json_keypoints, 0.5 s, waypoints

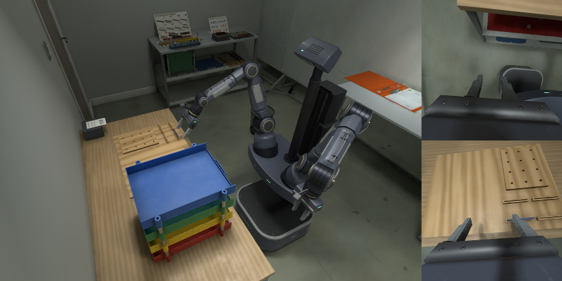R 545 -345 103, 61 0 -79, 0 -100 -1, 93. L 301 381 105, 14 0 -99, 0 -100 0, 40. Base. Camera 881 719 977, -34 -68 -65, -90 44 0
{"right": {"points": [472.0, -345.5, 198.4, 545.4, -288.6, 103.8, 545.3, -401.4, 103.1]}, "left": {"points": [284.1, 381.0, 223.4, 301.3, 351.0, 104.7, 301.5, 410.8, 104.7]}, "base": [0.0, 0.0, 0.000]}

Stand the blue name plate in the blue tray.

{"right": {"points": [478.9, -431.0, 164.8, 555.7, -374.5, 72.6, 555.5, -487.4, 72.4]}, "left": {"points": [284.3, 380.9, 223.5, 301.4, 350.8, 104.8, 301.7, 410.7, 104.7]}, "base": [0.2, -0.1, 0.000]}
